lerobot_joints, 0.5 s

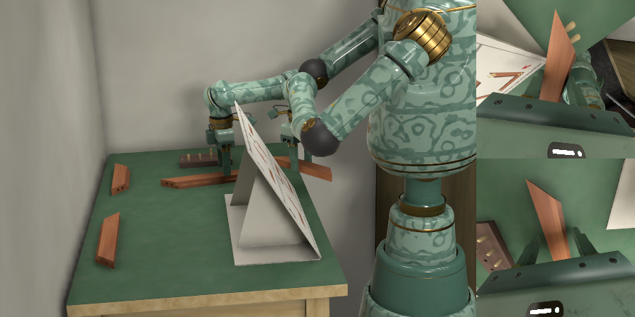R joints 55 -9 -34 42 56 -111 45, 551 -43 42, -1 -1 -100, -34 94 0, 63. L joints 50 17 -76 110 96 -128 -91, 328 26 76, 0 0 -100, -64 -77 0, 44. Torso joints 427. Base. Camera 240 1931 765, 13 -94 -33, -99 -12 -5
{"right_j1.pos": 54.9, "right_j2.pos": -9.5, "right_j3.pos": -34.2, "right_j4.pos": 41.5, "right_j5.pos": 56.5, "right_j6.pos": -110.6, "right_j7.pos": 45.5, "right_grip.pos": 57, "left_j1.pos": 50.2, "left_j2.pos": 17.2, "left_j3.pos": -75.7, "left_j4.pos": 109.9, "left_j5.pos": 95.8, "left_j6.pos": -127.6, "left_j7.pos": -91.4, "left_grip.pos": 40, "t1.pos": 426.9, "forward.pos": 0.0, "left.pos": 0.0, "turn_left.pos": 0.0}

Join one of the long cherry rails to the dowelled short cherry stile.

{"right_j1.pos": 56.3, "right_j2.pos": -10.8, "right_j3.pos": -36.3, "right_j4.pos": 32.6, "right_j5.pos": 53.4, "right_j6.pos": -100.6, "right_j7.pos": 39.6, "right_grip.pos": 57, "left_j1.pos": 50.2, "left_j2.pos": 17.2, "left_j3.pos": -75.7, "left_j4.pos": 109.9, "left_j5.pos": 95.9, "left_j6.pos": -127.6, "left_j7.pos": -91.4, "left_grip.pos": 31, "t1.pos": 426.9, "forward.pos": -0.1, "left.pos": -0.3, "turn_left.pos": 0.0}
